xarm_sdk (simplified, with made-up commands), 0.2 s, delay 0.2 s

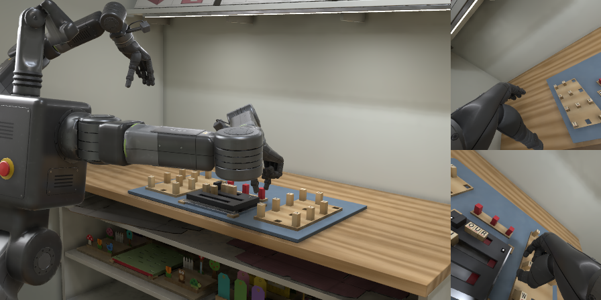R 463 -435 86, -1 0 -100, 97 -23 -1, 16, tips 15 25 125, 15 69 126, 6 43 74, -10 41 66, -21 40 59. L 514 17 345, 0 0 -100, -100 0 0, 96, tips 15 12 123, 21 -106 124, 4 -106 125, -13 -107 122, -28 -104 102. Base. Camera -835 -1013 466, 87 46 -19, 47 -88 2
right.set_servo_cartesian([463.3, -435.0, 85.6, -179.7, -0.1, 76.8])
right.set_gripper_position(141)
right.move_thumb(15.1, 25.2, 124.6)
right.move_index(15.4, 69.0, 125.7)
right.move_middle(6.5, 43.3, 73.5)
right.move_ring(-9.9, 40.8, 65.5)
right.move_little(-21.2, 39.5, 58.9)
left.set_servo_cartesian([513.7, 17.1, 345.3, 179.9, 0.1, -90.0])
left.set_gripper_position(850)
left.move_thumb(15.1, 12.0, 123.1)
left.move_index(21.1, -105.7, 124.2)
left.move_middle(4.0, -106.2, 125.3)
left.move_ring(-12.5, -106.9, 121.5)
left.move_little(-28.1, -104.4, 102.2)
base.move(0.0, 0.0, 0.0)

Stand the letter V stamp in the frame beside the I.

right.set_servo_cartesian([457.1, -538.8, 82.4, -179.8, 0.2, 77.6])
right.set_gripper_position(143)
right.move_thumb(15.0, 24.7, 124.5)
right.move_index(15.3, 68.8, 125.6)
right.move_middle(6.4, 43.5, 73.4)
right.move_ring(-9.9, 40.0, 65.8)
right.move_little(-21.3, 39.5, 59.8)
left.set_servo_cartesian([513.9, 17.0, 345.2, 179.9, 0.1, -90.0])
